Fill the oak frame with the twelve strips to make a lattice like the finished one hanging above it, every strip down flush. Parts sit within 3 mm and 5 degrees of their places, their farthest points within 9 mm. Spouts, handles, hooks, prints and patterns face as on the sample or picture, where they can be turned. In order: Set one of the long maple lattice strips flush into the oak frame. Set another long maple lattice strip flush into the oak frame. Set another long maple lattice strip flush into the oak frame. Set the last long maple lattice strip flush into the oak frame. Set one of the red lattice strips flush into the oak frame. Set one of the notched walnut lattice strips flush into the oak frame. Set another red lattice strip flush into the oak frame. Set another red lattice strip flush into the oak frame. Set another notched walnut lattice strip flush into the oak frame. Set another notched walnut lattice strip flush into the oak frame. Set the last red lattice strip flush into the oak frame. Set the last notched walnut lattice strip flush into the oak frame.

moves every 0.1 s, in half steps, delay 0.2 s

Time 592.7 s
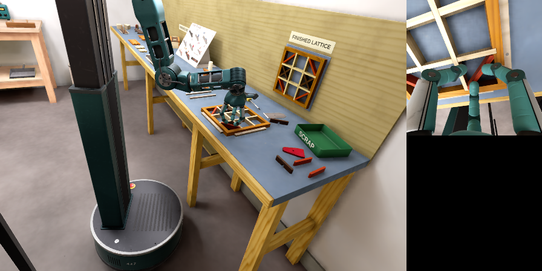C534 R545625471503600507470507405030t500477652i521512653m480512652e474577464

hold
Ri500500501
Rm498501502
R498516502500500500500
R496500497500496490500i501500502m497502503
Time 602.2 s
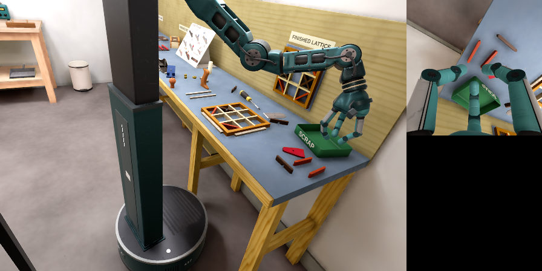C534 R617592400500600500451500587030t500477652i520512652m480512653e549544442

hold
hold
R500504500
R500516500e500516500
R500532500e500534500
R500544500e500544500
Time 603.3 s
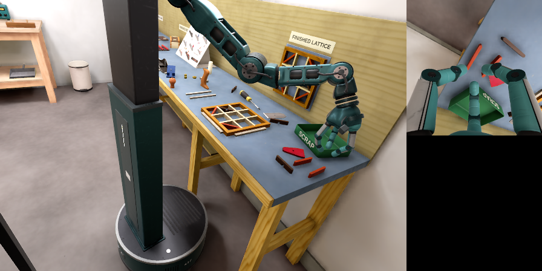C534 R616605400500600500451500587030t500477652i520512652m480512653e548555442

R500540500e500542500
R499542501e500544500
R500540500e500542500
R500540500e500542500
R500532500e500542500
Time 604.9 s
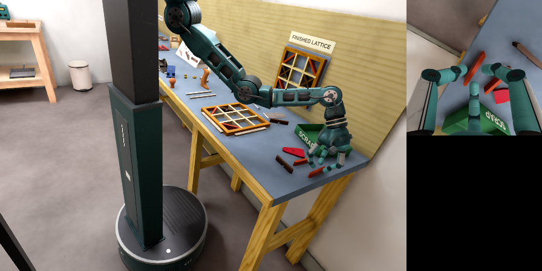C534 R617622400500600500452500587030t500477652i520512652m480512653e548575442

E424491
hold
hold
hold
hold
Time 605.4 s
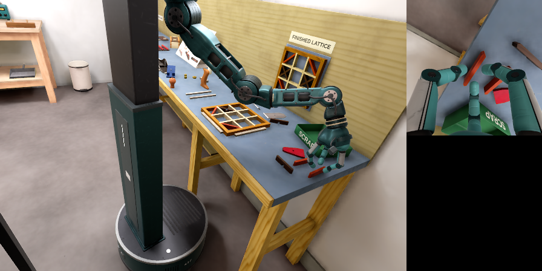C534 R617622400500600500452500587030t500477652i520512652m480512653e548575442

hold
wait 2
R500486500
R501476503
R503486509500498500500
R503504516
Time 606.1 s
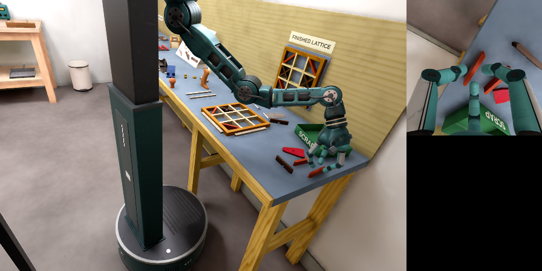C534 R616621400500600500452500587030t500477652i520512652m480512653e548575442

R504516514500498500500
R502518507
R500512500
hold
R500500500
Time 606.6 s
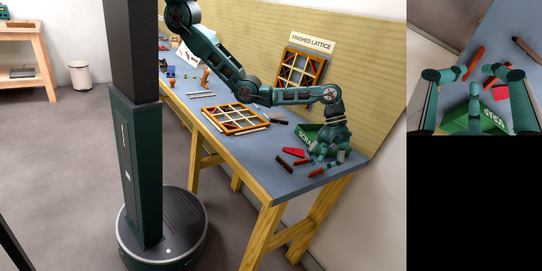C534 R617622402500600500450500587030t500477652i520512652m480512653e549575443

hold
hold
hold
R500508500
R498516499
R498524499
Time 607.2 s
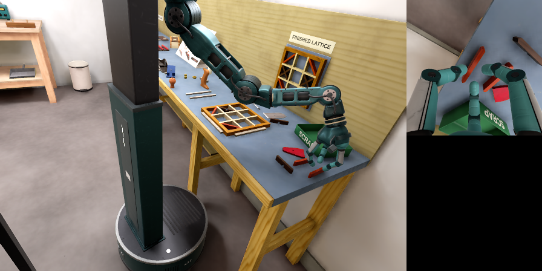C534 R617623402500600500450500587030t500477652i520512652m480512653e549575443

R500526500
R500520500
R500514500
hold
hold
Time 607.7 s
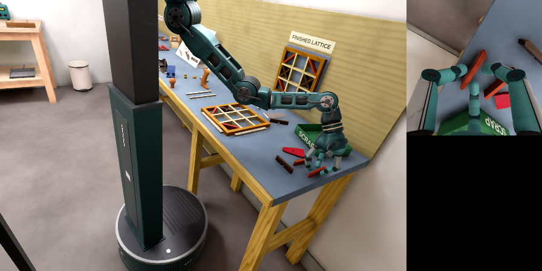C534 R617628402500600500450500587030t500477652i520512652m480512653e548576443

R500500500
hold
Rt500509501i494497501m506496500
Rt500511499m506497501
Rt500512498i494497501m506497501
Rt500515495i493496499m506496499
Rt500515495i492496499m509495498
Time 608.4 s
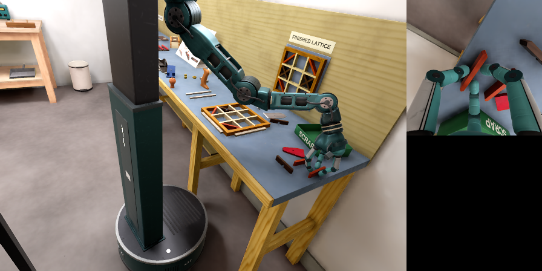C534 R617629402500600500450500587020t500484653i517510653m483510653e548576443

Ri492495498m510494497
Ri490494497m511494496
Ri488493494m513493493
Ri487493494m513493494
hold
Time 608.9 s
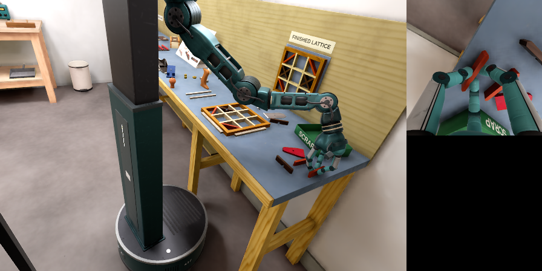C534 R617629402500600500450500587014t500488653i515509655m485509655e548576443

hold
R498484506500498500500
R494468513500496500500
R484460537499490502500
R469462564501484503500
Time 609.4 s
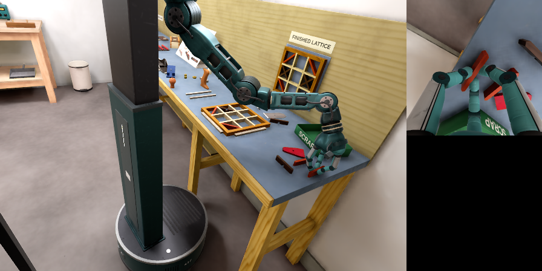C534 R617628402500600500450500587013t500488653i514508655m486508655e548577443

R458468590504478501500
R452478604503474503500
R449488612503472503500
R449494614505472504500
R449496614504472506500
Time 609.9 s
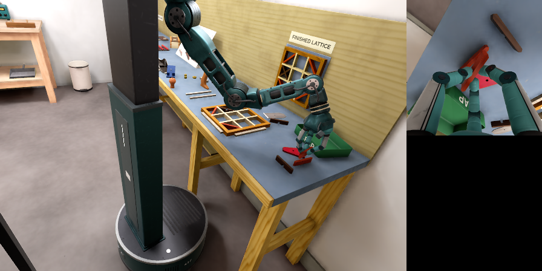C534 R609619421499600501437499577013t500488653i514508655m486508655e540587452

R449498614504472506500
R447500613504470506500
R449500614503470505500
R449502614503472505500
R450504610503472505500
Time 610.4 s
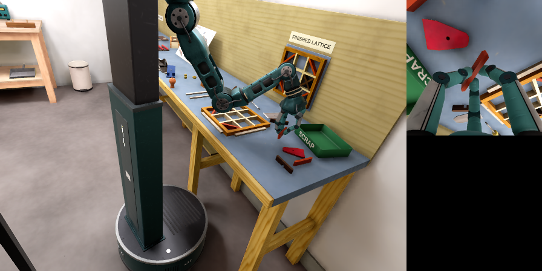C534 R594618451495600503419495558013t500488653i514508655m486508655e529598465

R455506601503474505500
R461506588503478503500
R469508570503484503500
R478512550503488503500
R486514531501492503500
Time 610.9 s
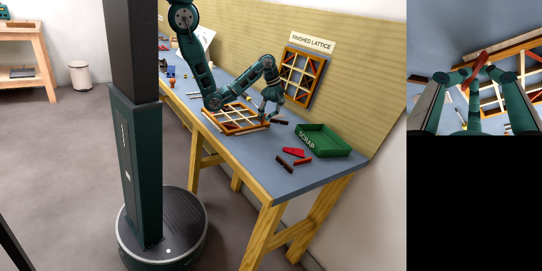C534 R582619478492600502407491537013t500488653i514508655m486508655e520602476

R493514517
R498512506502498501500
R500508500
hold
hold
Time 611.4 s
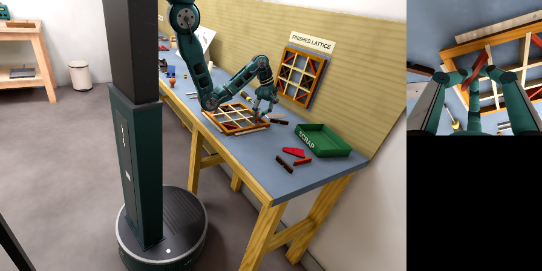C534 R578622486490599503405490530013t500488653i514508655m486508655e517604478

R500500500
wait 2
R497504501
R497508501499502497500
R497508501
R500508500501500498500
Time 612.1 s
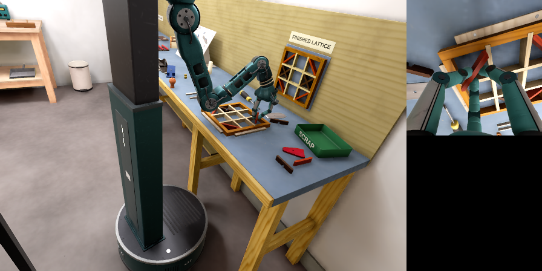C534 R578623486490599503405489530013t500488653i514508655m486508655e516604478

R500508500
R500510500
R500510500
R500508500
hold
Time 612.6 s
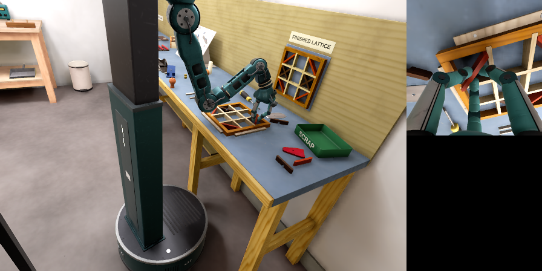C534 R578625486491600503405491531013t500488653i514508655m486508655e514605477

hold
hold
Rt500507497i498499499m502499499
R500498500t500500499i499500500m501500500
R497498501t500499500i501500500m499500500
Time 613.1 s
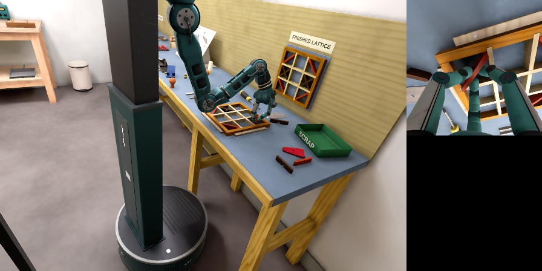C534 R578626486491600503405491531013t500488653i514508655m486508655e514605477

R497496501t500499500i501501500m499501500
R500490500501500503500t500499499i502501499m498501499
R503484499t500498499i503501499m498501499
R504484499498500493500t500493499i505503499m495503499
R507486498493500481500t500491500i505503499m495503499
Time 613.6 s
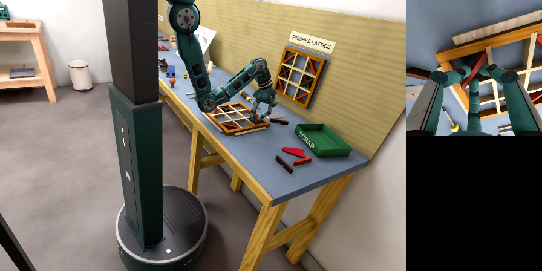C534 R577624486490599504405489531019t500485654i516509655m484509655e514605477

R509492497493500477500t500494500i503502499m496502499
R512498495492498479500m499501499
R509508497494500487500t500500499i500500499m500500499
R504516499497500495500
R501520498
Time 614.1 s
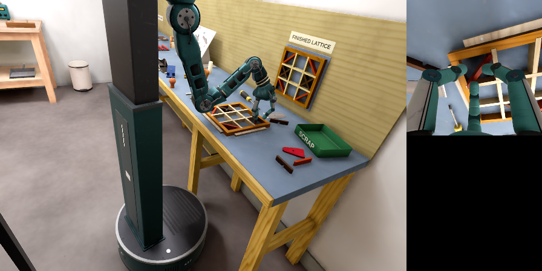C534 R580622485506600498405506530031t500477653i521512653m479512653e511606477

R501522498
R498522499
R496520499
R496520499i500500501
R498520499
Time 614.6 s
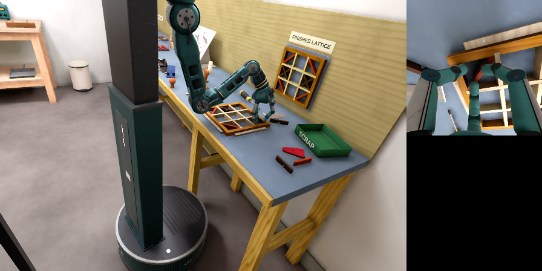C534 R581626485508600498405508530029t500477652i520511652m480511652e507607477

hold
Ri503502503m497502503
R499514502
R499496510i504502503m496502503
R496478524
R494468553500502500500i503502502
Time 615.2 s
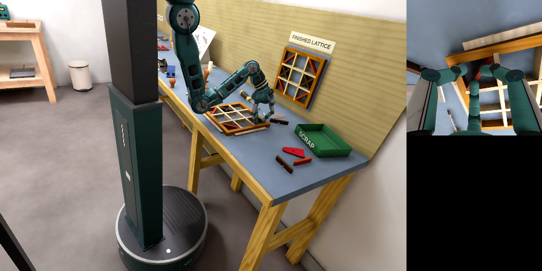C534 R580626485507600498405507530027t500477652i518510652m482510651e507607477

R486470577500504500500i500500499m500500499
R483478599501504503500m501499499
R480482613501504503500i499499499
R482486620501504503500
R482488620501504503500
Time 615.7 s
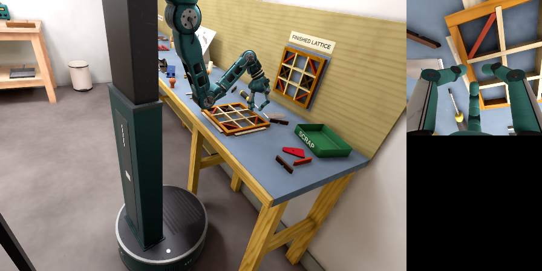C534 R577619504506600498406506533031t500477652i521512653m479512653e512605484

R480490620501504503500
R478490619501504503500
R480492620501504503500
R480492620503504503500
R480494620503504503500
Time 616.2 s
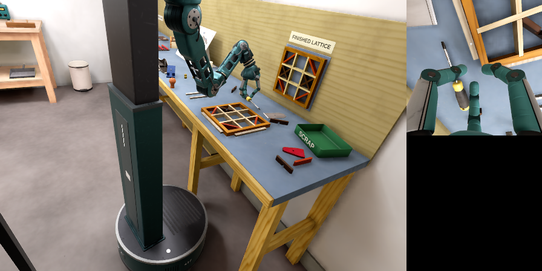C534 R572616536504600498407504536030t500477652i521512653m479512653e516598502

R480496620501504503500
R481498618501504503500
R481502618504504501500
R482508608504504501500
R486512590
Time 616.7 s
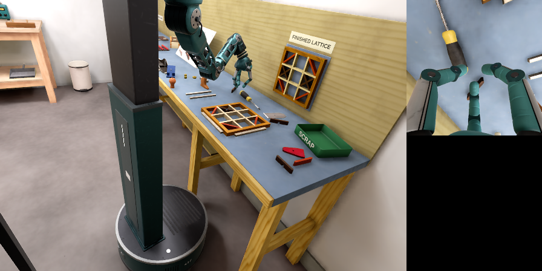C534 R566615569501600498408502540030t500477652i520512653m479512653e518584522

R489520566502502501500
R492528544
R496526524
R499520508
R500512500
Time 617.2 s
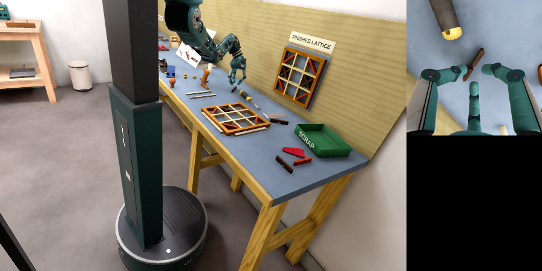C534 R563620588500600499409501542030t500477652i520512653m479512653e518569536

hold
hold
R501508498
R501518498499502502500
R501524498
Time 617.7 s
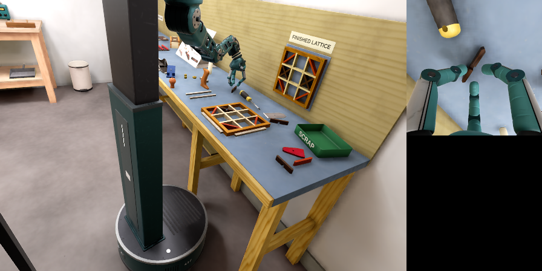C534 R563622589500600500409500542030t500477652i520512653m479512653e518568537

R500524500
R500522500
R500514500
R500506500
hold
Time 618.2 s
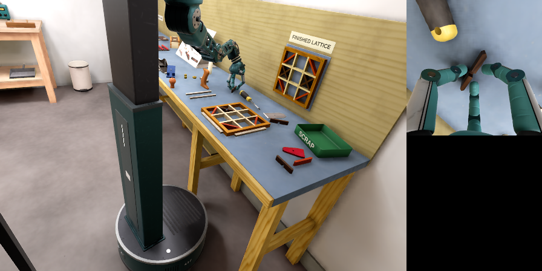C534 R563628588500600500410500543030t500477652i520512653m479512653e518567537

hold
Rt500507501i496497501m504497501
hold
Rt500508500i496497501m504497501
Rt500511497i494497500m505497500
Rt500512496i494496499m506496499
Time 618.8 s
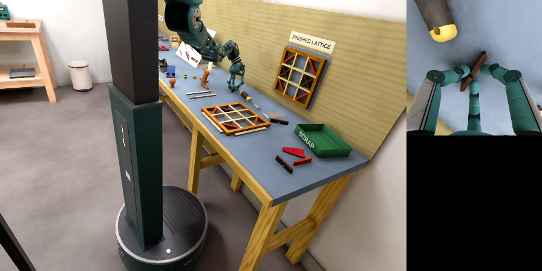C534 R563629588500600500410500543022t500483653i517510654m483510654e518567537

Rt500512495i494496498m506497498
Rt500511496i491495496m508495497
Rt500511495i490494495m509495496
Rt500511496m509495496
Rm510494495
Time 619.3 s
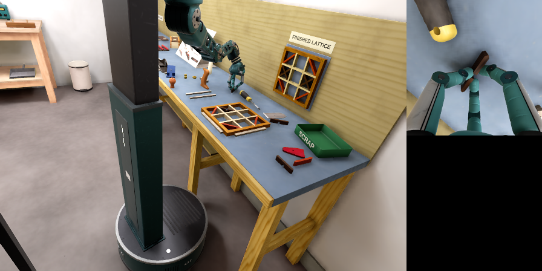C534 R563629588500600500410500543013t500489652i515509654m486508654e518567537

hold
hold
R500484500
R500466500
R500458500
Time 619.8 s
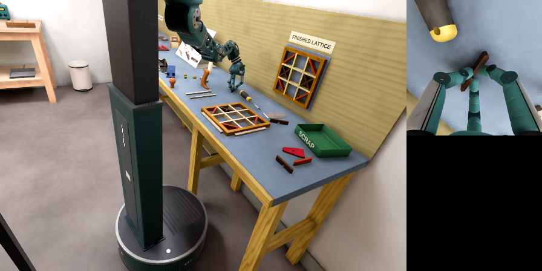C534 R563629588500600500410500543012t500489653i515509654m486508654e518567537

R498462499
R500486500
R500510500
R500514500
hold
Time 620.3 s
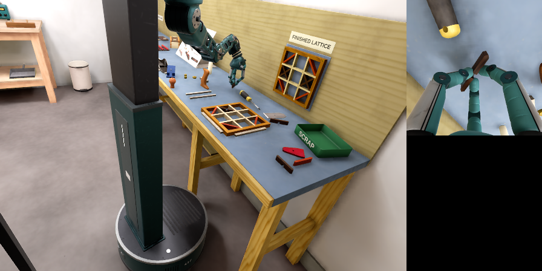C534 R563621588500600500410500543012t500489653i515509654m486508654e518567537

hold
hold
R500496500
R500486500e498490499
R500472500e498474499
R500458500e498462499
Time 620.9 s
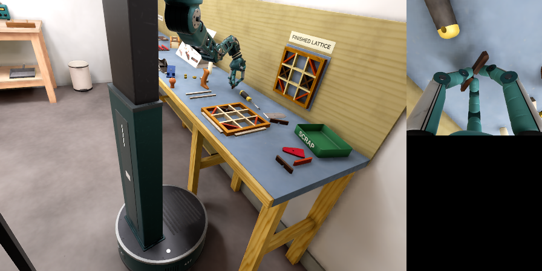C534 R563622588500600500410500543012t500489653i515509654m486508654e518567537

R501448498e500460500
R501452498e500462500
R500462500e498464499
R500468500e498464499
R500466500e498462499
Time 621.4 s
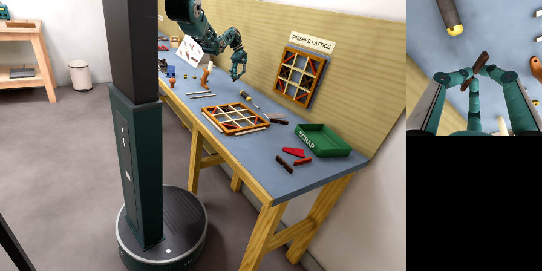C534 R563610588500600500410500543012t500489653i515509654m486508654e518558537

R500462500e498460499
R500462500e498462499
R500464500e498464499
R500464500e498464499
R500464500e498464499
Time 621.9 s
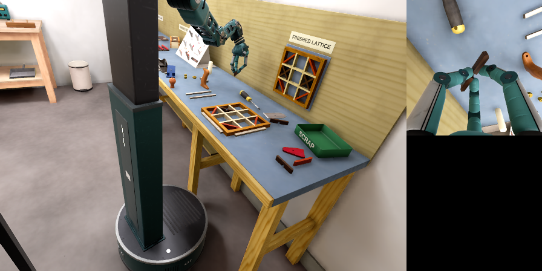C534 R563601588500600500410500543012t500489653i515509654m486508654e518548537

R500466500e498464499
R500474500e498464499
R500488500e498474499
hold
R500500500
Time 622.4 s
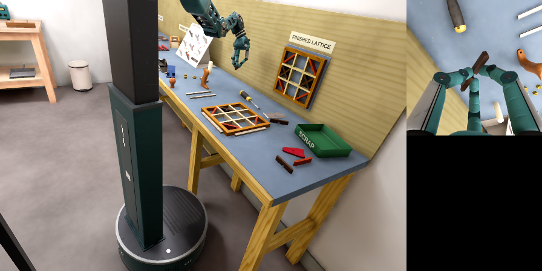C534 R563592589500600500410500543012t500489653i515509654m486508654e518538537

hold
hold
R501512496508504494500
R503524490518512489500
R507530479528528486500
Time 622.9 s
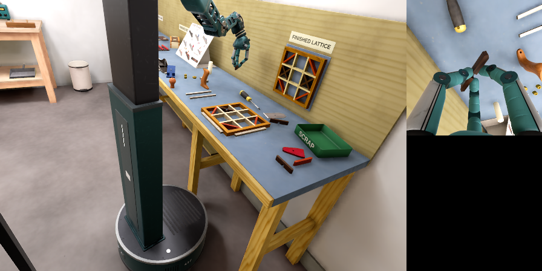C534 R563593589500600500410500543012t500489653i515509654m486508654e518537537

R512528468535544484500
R515528459540560486500
R517524453545568489500
R519520449547570496500
R517518447550572501500
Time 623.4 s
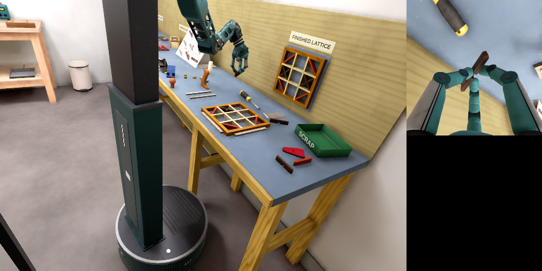C534 R566600582519595527432493573012t500489653i515509654m486508654e513555524

R515516446551572506500
R514516444551570510500
R515516442551568512500
R511516439551566517500
R510514436552566521500
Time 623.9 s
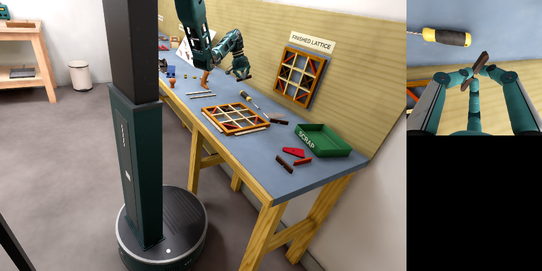C534 R571605568541578548490452587012t500489653i515509654m486508654e509569506

R509514434551566525500
R505514432550564527500
R502514429550562529500
R501514427546562532500
R499512426545562536500
